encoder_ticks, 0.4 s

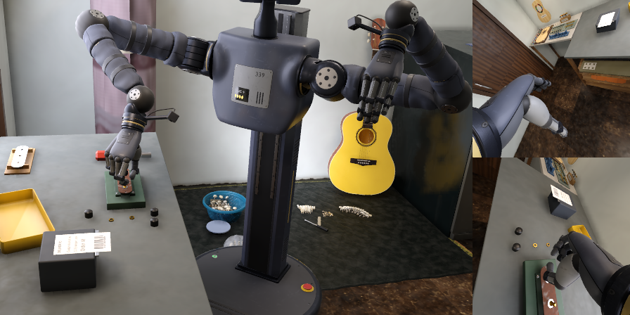R joints 115 41 -128 118 55 -51 84, 530 -145 71, 0 0 -100, 99 16 0, 7, tips 17 31 106, 18 63 108, 6 44 74, -10 40 66, -21 39 59. L joints 22 92 26 117 97 -99 29, 374 411 345, 0 0 -100, -100 0 0, 96, tips 15 12 123, 21 -106 124, 4 -106 125, -13 -107 122, -28 -104 102. Torso joints 587. Camera 1607 669 740, -83 -39 -40, -45 89 6
3355,2512,587,3391,2675,1473,3008,7,17,31,106,18,63,108,6,44,74,-10,40,66,-21,39,59,2302,3093,2344,3385,3151,919,2375,96,15,12,123,21,-106,124,4,-106,125,-13,-107,122,-28,-104,102,587

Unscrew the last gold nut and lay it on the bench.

3303,2501,668,3470,2718,1097,3427,7,17,31,106,18,63,108,6,44,75,-10,40,66,-21,39,59,2301,3098,2344,3384,3154,922,2375,96,15,12,123,21,-106,124,4,-106,125,-13,-107,122,-28,-104,102,586
